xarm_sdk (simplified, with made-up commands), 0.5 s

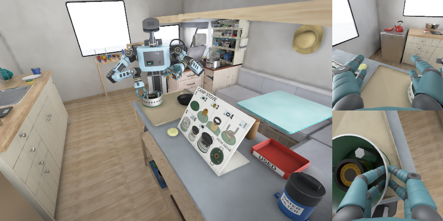R 482 -112 66, 36 15 -92, 11 -99 -12, 0, tips 18 -8 131, 19 7 131, -19 8 131, -19 -8 131. L 603 132 281, 68 -68 -26, -71 -71 0, 99, tips 19 57 131, 19 -58 131, -19 -57 131, -19 58 131. Base. Camera 1708 84 637, -86 0 -51, 4 100 -6
right.set_servo_cartesian([481.8, -112.0, 66.5, -172.5, -21.8, 3.9])
right.set_gripper_position(0)
right.move_thumb(18.2, -8.0, 130.7)
right.move_index(18.6, 7.3, 131.2)
right.move_middle(-18.6, 7.8, 130.9)
right.move_ring(-18.6, -8.1, 131.0)
left.set_servo_cartesian([602.8, 131.7, 281.4, 179.0, -75.2, -44.0])
left.set_gripper_position(751)
left.move_thumb(18.6, 57.2, 131.0)
left.move_index(18.6, -57.7, 131.3)
left.move_middle(-18.6, -57.2, 131.2)
left.move_ring(-18.6, 57.8, 131.3)
base.move(0.0, 0.0, 0.0)

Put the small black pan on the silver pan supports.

right.set_servo_cartesian([482.0, -112.0, 65.8, -172.4, -21.7, 3.8])
right.set_gripper_position(156)
right.move_thumb(18.3, -18.4, 130.6)
right.move_index(18.6, 18.2, 131.1)
right.move_middle(-18.6, 17.7, 131.0)
right.move_ring(-18.6, -19.2, 131.1)
left.set_servo_cartesian([603.2, 131.7, 281.3, 178.9, -75.2, -43.9])
left.set_gripper_position(747)
left.move_index(18.6, -57.6, 131.3)
left.move_middle(-18.6, -57.1, 131.2)
left.move_ring(-18.6, 57.6, 131.3)
base.move(-0.1, 0.0, 0.0)
